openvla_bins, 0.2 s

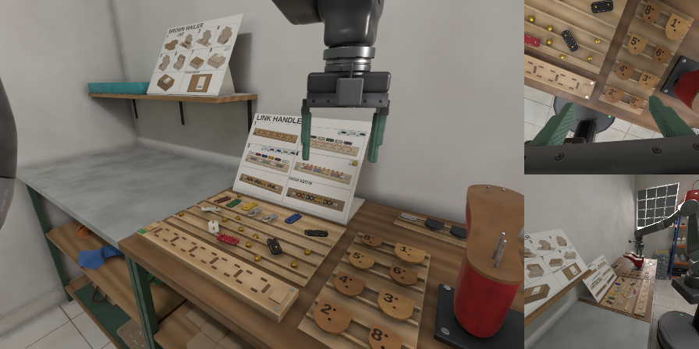R 124 -35 410, 1 94 34, 99 4 -14, 93. Base. Camera 381, -1 -94 -35

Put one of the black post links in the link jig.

130 146 160 127 127 127 149 128 128 128
